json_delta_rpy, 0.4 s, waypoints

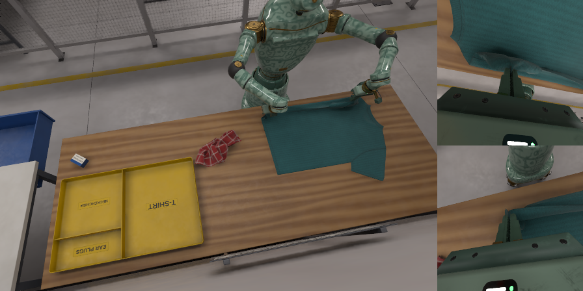R 527 -228 55, -45 0 -89, 0 100 0, 4. L 579 246 115, -19 -1 -98, 1 -100 1, 3. Base. Camera 1200 -617 1137, -42 5 -91, 18 98 -3

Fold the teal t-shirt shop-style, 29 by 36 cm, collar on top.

{"right": {"position": {"x": 13.8, "y": -0.6, "z": -13.1}, "rotation": {"roll": 0.1, "pitch": 3.4, "yaw": 0.4}, "grip": 0.00}, "left": {"position": {"x": 40.3, "y": 0.7, "z": -36.0}, "rotation": {"roll": 0.0, "pitch": 1.5, "yaw": -0.2}, "grip": 0.00}, "base": {"forward": -0.2, "left": 0.0, "turn_left": 0.0}}
